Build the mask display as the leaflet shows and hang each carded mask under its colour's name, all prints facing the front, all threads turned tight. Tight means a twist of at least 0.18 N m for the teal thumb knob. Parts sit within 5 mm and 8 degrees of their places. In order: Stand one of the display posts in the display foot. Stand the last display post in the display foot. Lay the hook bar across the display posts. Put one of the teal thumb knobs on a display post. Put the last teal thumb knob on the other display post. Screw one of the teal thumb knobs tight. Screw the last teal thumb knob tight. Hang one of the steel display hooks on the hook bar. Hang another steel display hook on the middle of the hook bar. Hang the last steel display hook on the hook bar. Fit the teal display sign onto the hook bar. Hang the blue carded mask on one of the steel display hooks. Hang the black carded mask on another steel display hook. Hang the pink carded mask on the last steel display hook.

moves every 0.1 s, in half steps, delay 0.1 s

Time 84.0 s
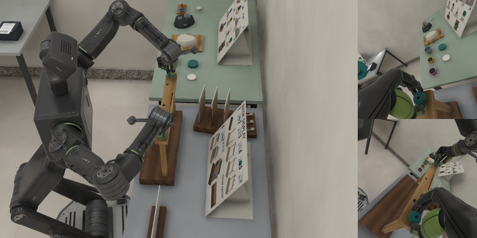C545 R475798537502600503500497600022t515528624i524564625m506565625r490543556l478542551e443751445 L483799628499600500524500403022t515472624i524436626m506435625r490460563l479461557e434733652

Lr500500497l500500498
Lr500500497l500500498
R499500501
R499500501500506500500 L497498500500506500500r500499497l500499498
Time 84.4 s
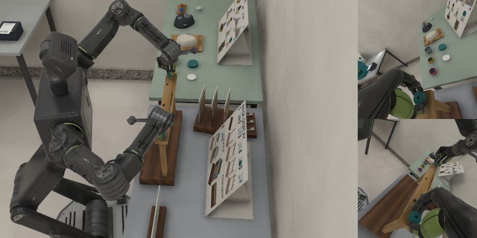C545 R475798537502600503500497600021t515528624i524564625m505565625r490543556l478542551e443751445 L483799628499600500524500403021t515472625i524436626m506435625r490460559l479460554e434733652

R499500501500534500500 L497498500500536500500
R497500500499562499500e469462493 L499498501500568500500
R496500502499576499500e465444500 L496498502500582500500i498508498r499499499l500499498
R496500502500578500500 L496498502501584499500
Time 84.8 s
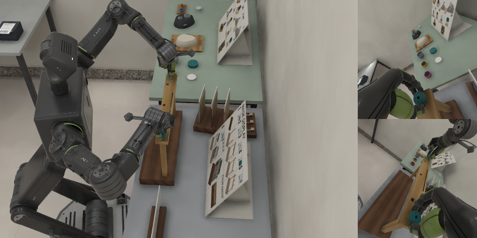C545 R475798537503600501531498595021t516528624i524564625m505565625r490543556l478542551e438744444 L484799628499600500490500401021t516472625i524436626m506435625r490459557l479459552e428733658

R499500501501576499500 L499498501500584497500e450512551
R500500500501576499500e498458528 L500498500500584500500t500487496r500499499
R500500500500580500500e524480533 L500498500500586500500
R500500500500582500500e543492545 L500498500500588500500
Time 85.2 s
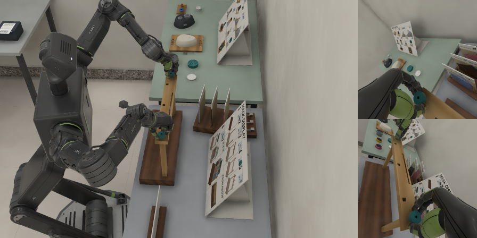C545 R475798537503600500578498563021t516528624i524564625m505565625r490543556l478542551e438735449 L483799628500600501433500426021t516472624i523436626m506435625r490458556l478458551e417737670

R500500500500588500500 L499498499500594500500
R499500501501594499500 L499498499500602500500
R499500501500590497500 L497498500499598499500
R499500499500584500500 L497498500497590500500e457546531
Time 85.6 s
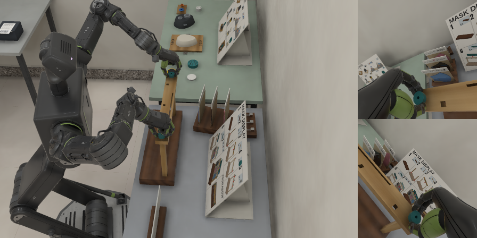C545 R476798537503600499600497494021t516528624i524564625m505565625r490543556l478542551e445727466 L484799628500600501400500498021t516472624i523436626m506435625r490458556l478458551e405749682

R497500497500582500500 L499498499497586500500t499487496r500499500
R498500496500580500500e513470589 L500498497500586500500
R498500496499578501500 L500498497500586500500e510542510
R498500496499580501500e503480579 L497498497499588501500e531556504
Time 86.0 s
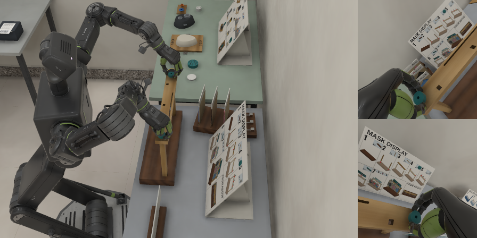C545 R476798537502600497579497438021t516528624i524564625m505565625r490543556l478542551e449721484 L484799628500600501420499559021t516472624i523436626m506435625r490457556l478458551e403757685

R497500497500588500500 L497498497499596501500e551558495
R497500497501594499500 L497498497500604500500
R498500496500600500500 L497498497500612500500
R498500493500602500500t500514496m501492496e513512545 L497498494499614501500
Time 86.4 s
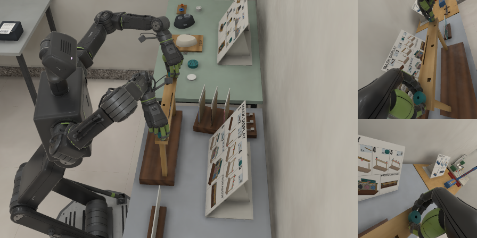C545 R475798537500600497530497405021t516528624i524564625m505565625r490543556l478542551e451720498 L483799628501600501472499596021t516472624i523436626m506435625r490457556l478458551e415765682

R495502493500602500500e494492554 L497498494499614501500
R496502496500594500500t500510497i499496499m500494497e463468575 L497498497501610501500
R496500499501558499500t501504500i500499500m499498500e466472561 L497498497503594500500
Rt501499500i500501500m499501500 L497498497501576501500t498487496
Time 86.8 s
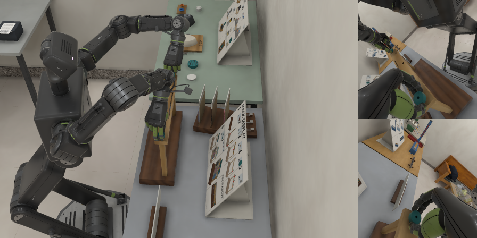C545 R475799537498600497460497408022t514528624i524564625m506565625r490543556l478542551e446716510 L484799628501600499552500585021t515472624i523436626m506435625r490457556l478458551e432765670

R498500496500502500500t501497500i500503500m500503500 L496498496501568501500e539478457
Rt501495500i500505500m500505500 L498498496503552500500t499493499i500504499m500503499e527464465
Rt501493500i500509500m500508500r500498504l501498503 L499498499503524500500t501500500i500499500m500501500
Rt500495500i500506500m500505500r500499504l500499503 Lt501502500i500497500m500498500
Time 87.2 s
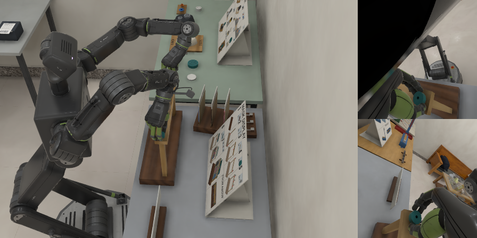C545 R475799537498600498457497410030t515523624i524569625m505569625r490543556l478542551e446716510 L483799628500600499583500556022t514473624i524437626m506435625r490457556l478458551e438760664

Rt500498500m501503500r500498507l500499504 L497498500t501503500i500495500m500495500
Rm501500500l500499502 Lt500507500i500490500m500492500r500501502l500501501
Rr500500504l501498504 Li500492500r500500504l501503503
Rr500500502 Lt500503500i500496500m500497500r500502506l501502505
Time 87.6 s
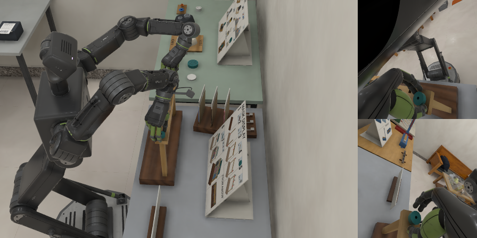C545 R475799537498600497457497410038t515520624i524573625m506573625r490540563l478540555e446716510 L483799628500600500583500555035t515478624i524429626m506428625r490458557l478459551e438760664

Rr500500502l501499503 Lr500501503
Rl500500502 Lr500503504l500500502
Rr500500501 Lr500502503l500500502
Lr500501503
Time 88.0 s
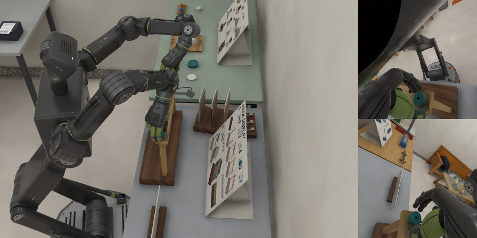C545 R475799537498600498457497410038t515520624i524573625m506573625r490541565l479539559e446716510 L483799628500600500583500555038t515480624i524427626m506427625r490460563l479461556e438760664

Lr500500502l500500502
hold
Lr500499501l500500502
hold
R497498497 L498496496
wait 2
L497498497
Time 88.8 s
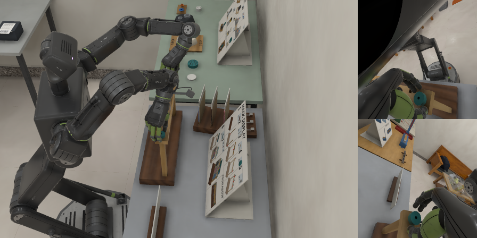C545 R475799537498600498457497410038t515520624i524573625m506573625r490541566l479539559e445716510 L483799628500600500583500555038t515480624i524427626m506427625r490460566l478461559e438760664

hold
R497498497501492499500 L497498497500492500500
R497498497504452498500e514508461 L497498497501454499500
R497498497506408497500e512506440 L499496499501412499500e445500550
R499498499504390498500 L499496499499392499500
